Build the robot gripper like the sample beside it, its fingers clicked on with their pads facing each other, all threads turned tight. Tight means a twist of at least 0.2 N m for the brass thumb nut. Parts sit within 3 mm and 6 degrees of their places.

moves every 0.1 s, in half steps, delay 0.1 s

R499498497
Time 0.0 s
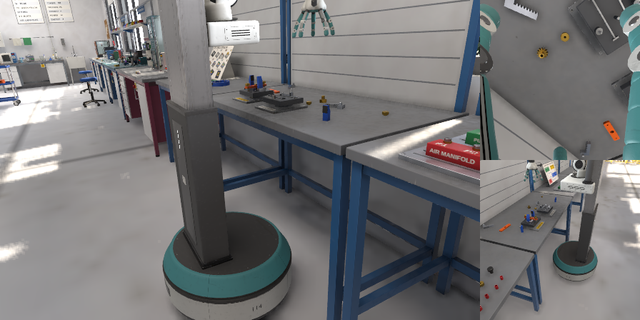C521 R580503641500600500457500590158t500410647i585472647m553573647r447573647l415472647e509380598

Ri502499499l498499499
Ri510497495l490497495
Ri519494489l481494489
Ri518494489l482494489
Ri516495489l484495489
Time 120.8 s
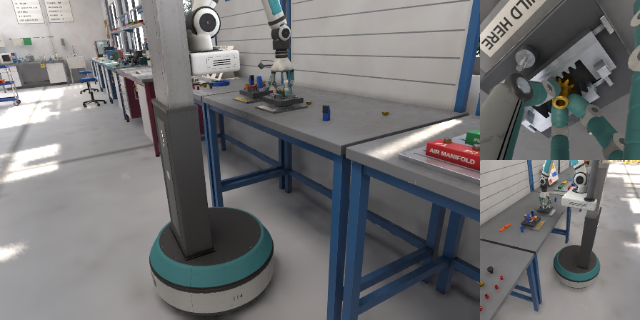C521 R544564636501600500592499540011t500487646i596469643m508511646r492511646l411471645e501410616

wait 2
Rt500505498m497496498r504496498
R499500497500502500500t500501500m500499500r500499500
Rt500499500m500501500r500501500
Rr500501499
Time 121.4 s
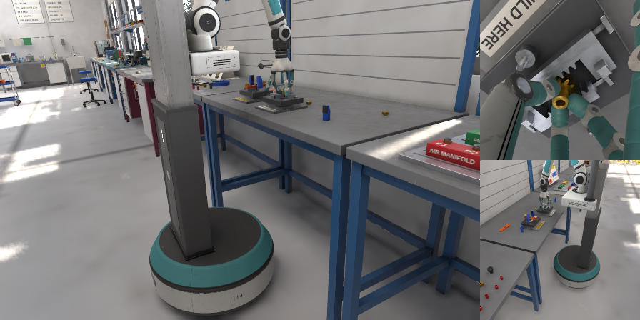C521 R544564635501600500592499539012t500486647i596469643m509512647r492511647l411471645e502410616

Rt500499499m500501499r499501499
R498494499m501501500r499501500
R499466502t500495500i501500499m503504500r497504500l498500499
R498436510t500491500i509497494m505507500r495507500l488496493
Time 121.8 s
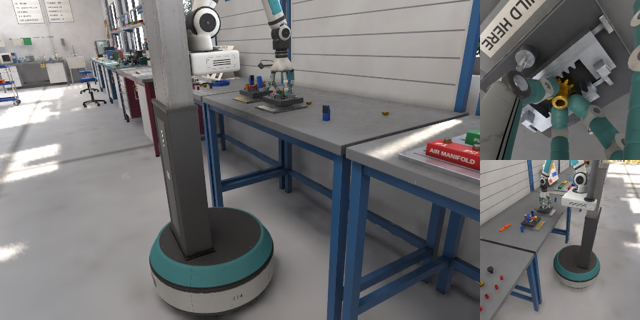C521 R544563636501600499592499539016t500485646i595469643m510513646r490513647l411471645e501410616

R499426540t500490500i513496490m505507500r495508500l483494489
R498432575i513496490l483494488
R499458603i508497493l488496491
R500484617501502503500l492498494
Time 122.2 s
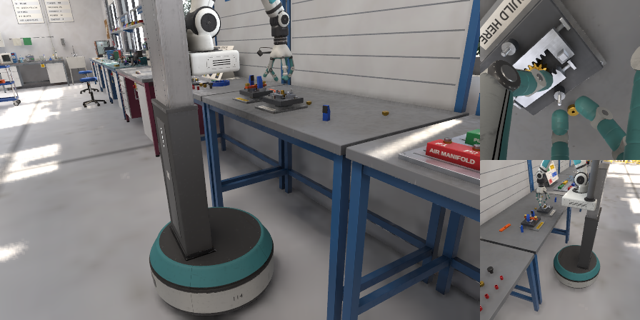C521 R543548647501600499592499539034t500474646i606466636m515520646r485520646l394465635e491405614

R499504620t500500501i507498494l495499496
R500514618i504499496
R501522617i503499497
R499526616
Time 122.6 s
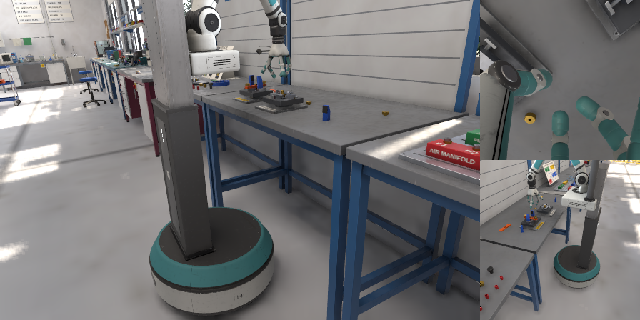C521 R544550673500600499593500538036t500474647i612464630m515521646r485521647l388464630e494410626

R499530616l499499499
R499532614503502499500
R499532614
R499530614
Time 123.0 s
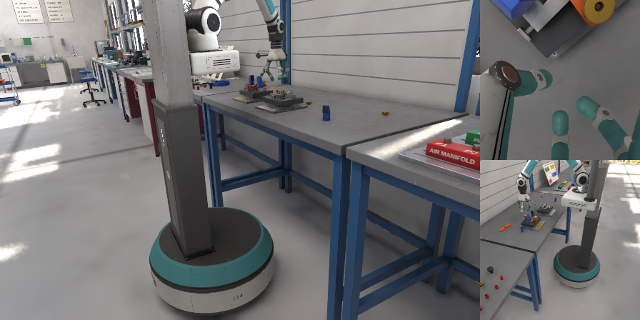C521 R543557699500600499593500537036t500474647i613463629m515521646r485521647l388463630e498419641

R499530614502500501500
R499532614
R499532614
R499530614503502499500
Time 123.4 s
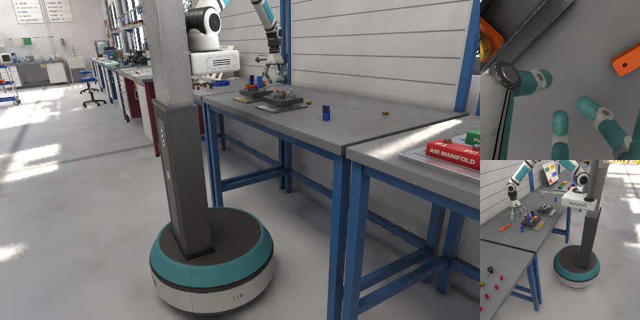C521 R543564724500600499593500537036t500474647i613463629m515521646r485521647l387463629e501434656

R499530614
R499530610
R499526592502500501500
R498518570
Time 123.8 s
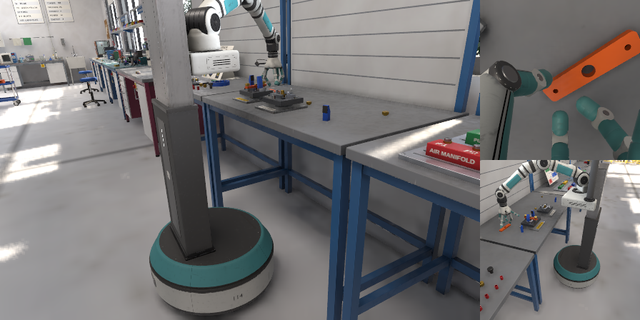C521 R543571748500600499593500536036t500474647i613463629m515521646r485521647l387463629e501454669

R498508536
R500500511
hold
hold
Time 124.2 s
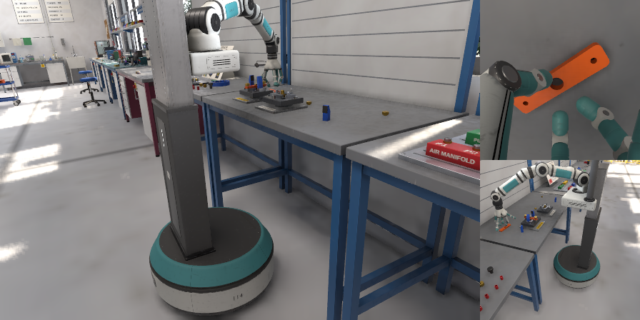C521 R543573756500600499593500536036t500474647i613463629m515521646r485521647l387463629e501466674

R500512494t500499500m501501500r499501500
R503528493503500499500t500497500m502503500r498502500
R503536493
R500530494
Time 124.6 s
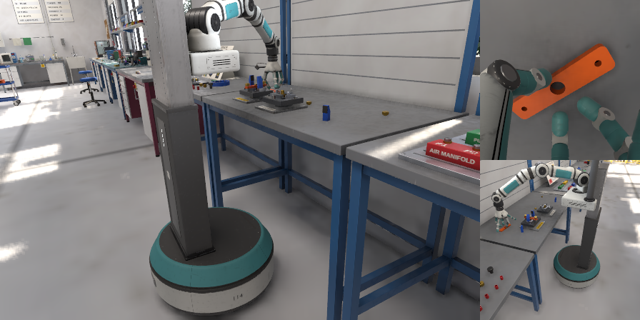C521 R544577755500600500593500536039t500472647i613463629m516522646r484522647l387463629e501467674

R500516496
R499502497
hold
R499498497
Rt500502500m499499500r501499500
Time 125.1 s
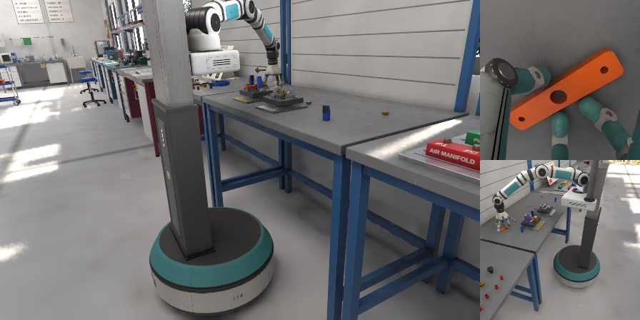C521 R544580755500600501593500536041t500471647i613463629m517523646r483523647l387463629e502469674

Rt500506500m497496500r503496500
hold
Rt500506500m497496500r503496500
Rt500506500m497496500r503496500
Rt500501500m497496500r503496500
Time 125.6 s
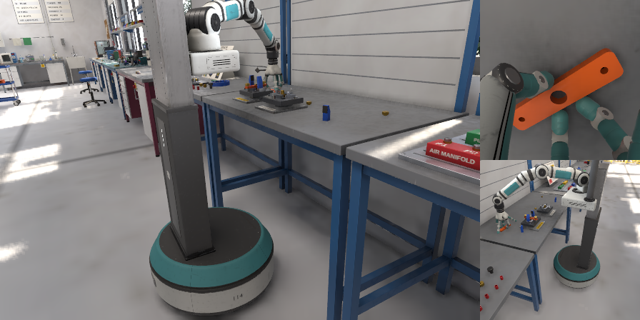C521 R544580755500600501593500536032t500477647i613463629m514520647r486520647l387463629e502469674

Rt500502499m499499499r501498499
Rt500506496i498501502m498496497r503496497l501501501
Rt500511495i494502505m496494496r504493496l504502504
Rt500513494m495492496r505492495l507502506
R499492497t500512494i494502505
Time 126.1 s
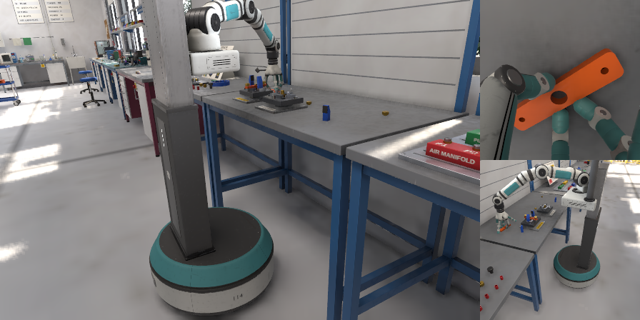C521 R544580755500600501593500536028t500479647i611464631m513518646r487518647l389464631e502470674

R500466496500498500500i494502505m496492496r505491495l506502505
R499434491500496500500i494502505r504491496l506502505
R500412474502490501500i494502504l506502505
R499406454500484500500t500511495i494502504m497492496
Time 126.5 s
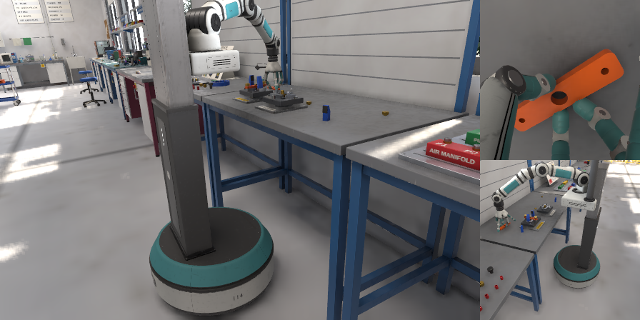C521 R544574754500600501593500537027t500479646i603466637m512518646r488518646l396466637e501464673

R500410435500476500500i493502504
R499422422500468500500i493502504
R498438409499464502500
R499450400497462501500t500511494i495502503r503491496
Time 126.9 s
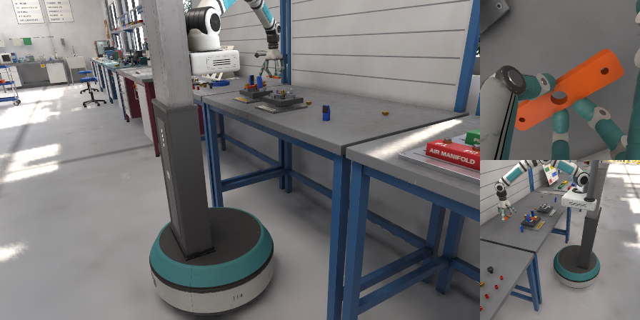C521 R544556742500600502585499553027t500479647i596469642m512518646r488518646l400467640e500442664

R499462396498458499500
R498470392498456499500
R498476392500456500500
R501480390499458502500
